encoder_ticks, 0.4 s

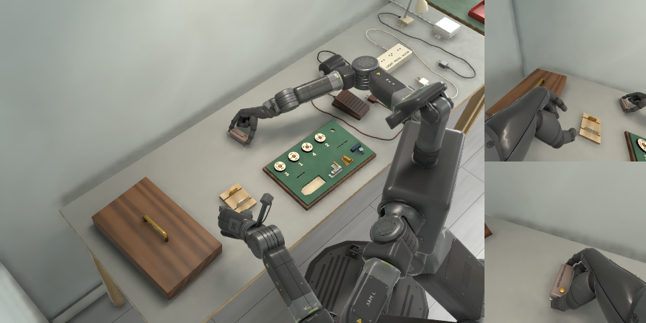R joints 82 43 -84 93 48 -43 91, 639 -124 29, 15 56 -82, 96 -26 -1, 47, tips 14 4 126, 14 89 127, 7 45 63, -10 42 56, -22 41 51. L joints 60 86 -44 124 85 -42 67, 479 262 184, 15 -69 -71, -98 -21 0, 24, tips 16 -20 124, 15 -74 125, 6 -43 74, -10 -40 66, -22 -39 60. Torso joints 192. Base. Camera 191 958 1406, 23 -56 -80, -91 -41 3
2981,2541,1087,3103,2589,1556,3087,47,14,4,126,14,89,127,7,45,63,-10,42,56,-22,41,51,2732,3022,1546,3453,3011,1567,2814,24,16,-20,124,15,-74,125,6,-43,74,-10,-40,66,-22,-39,60,192,0,0,2048

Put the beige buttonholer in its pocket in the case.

3033,2588,1101,3178,2711,1539,2972,32,15,23,126,16,72,127,7,45,63,-11,42,56,-21,41,51,2732,3023,1546,3454,3011,1568,2814,24,16,-20,124,15,-74,125,6,-43,73,-10,-40,66,-21,-39,60,192,0,0,2048
